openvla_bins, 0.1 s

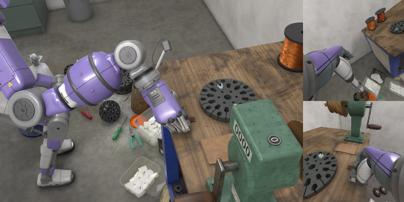R 91 54 768, 57 51 65, 17 69 -70, 2, tips 18 33 106, 18 57 108, 7 43 72, -10 40 63. L -95 -377 924, 8 70 71, -98 19 -7, 96, tips 15 12 123, 21 -106 124, 4 -106 125, -13 -107 122. Camera 589, -8 -70 -71

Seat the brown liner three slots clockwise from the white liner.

128 128 128 128 128 128 0 128 128 128 128 128 128 128 128 128 128 128 128 128 128 128 128 128 128 255 128 128 128 128 128 128 128 128 128 128 128 128
